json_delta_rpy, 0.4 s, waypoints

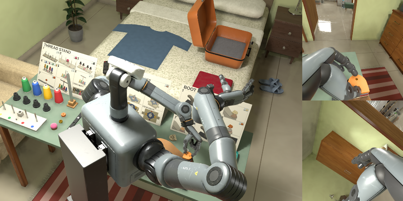R 506 -152 711, 80 60 4, 60 -80 -2, 96, tips 17 -13 122, 29 106 123, 6 107 125, -18 107 121. L 429 -66 217, -60 -27 -75, -55 82 15, 12, tips 16 -27 124, 25 -66 125, 6 -45 66, -13 -42 59. Base. Camera -402 -667 1498, 49 54 -69, 78 -63 6

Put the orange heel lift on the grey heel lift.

{"right": {"position": {"x": -0.2, "y": 0.2, "z": 0.1}}, "left": {"position": {"x": 0.0, "y": 0.0, "z": -5.9}, "grip": 0.00, "thumb": {"thumb_x": 1.2, "thumb_y": -7.8, "thumb_z": -1.9}, "index": {"index_x": -1.0, "index_y": 7.1, "index_z": -2.1}, "middle": {"middle_x": 0.0, "middle_y": 0.0, "middle_z": -1.0}, "ring": {"ring_x": 0.0, "ring_y": -1.0, "ring_z": -1.0}}}
